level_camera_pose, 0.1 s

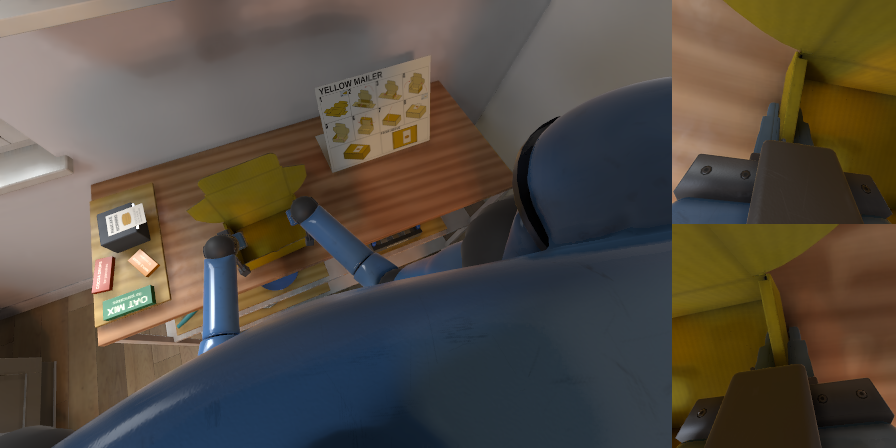R -118 862 427, -16 91 39, 91 -2 42, 14. L -337 868 327, -20 89 42, 90 0 43, 14. Base. Camera 893, 0 91 41, 100 0 0
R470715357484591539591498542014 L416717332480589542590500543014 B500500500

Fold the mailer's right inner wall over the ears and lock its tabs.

R469715357481589542590499543008 L416717332480588543590500543011
